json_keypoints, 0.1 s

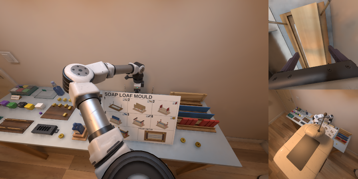R 781 35 952, -1 0 -100, 100 0 -1, 99. Base. Camera 253 8 1484, 73 7 -68, 10 -100 0
{"arm": {"points": [782.1, 34.4, 1071.8, 721.3, 34.6, 952.4, 840.4, 34.7, 951.2]}, "base": [0.0, 0.0, 0.000]}

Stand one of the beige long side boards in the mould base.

{"arm": {"points": [782.0, 34.4, 1066.8, 721.3, 34.6, 947.4, 840.4, 34.7, 946.2]}, "base": [-0.1, 0.1, 0.000]}
